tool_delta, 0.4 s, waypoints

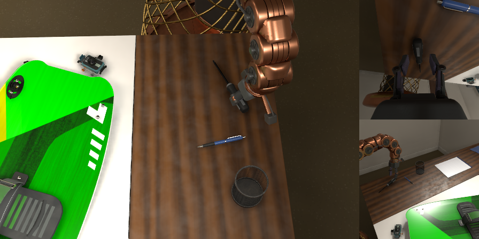R 167 1016 595, -13 95 27, -91 0 -42, 50. Camera 1082, -1 89 46, 100 1 0

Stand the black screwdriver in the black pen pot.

R503499512500500500492
